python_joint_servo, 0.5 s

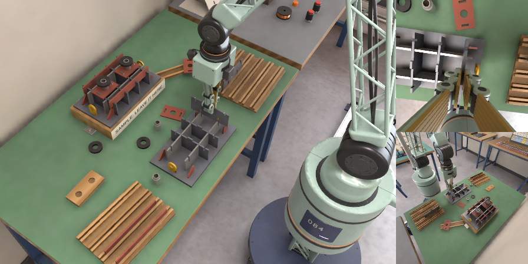R joints 85 15 134 -1 31 6, 74 -491 946, -1 0 -100, -100 1 1, 5. Torso joints 21. Base. Camera 878 -60 2001, -52 -31 -80, -54 84 3
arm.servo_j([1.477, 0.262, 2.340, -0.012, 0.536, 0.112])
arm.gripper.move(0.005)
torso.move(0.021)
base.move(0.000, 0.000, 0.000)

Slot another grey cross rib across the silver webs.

arm.servo_j([1.479, 0.299, 2.363, -0.012, 0.474, 0.110])
arm.gripper.move(0.000)
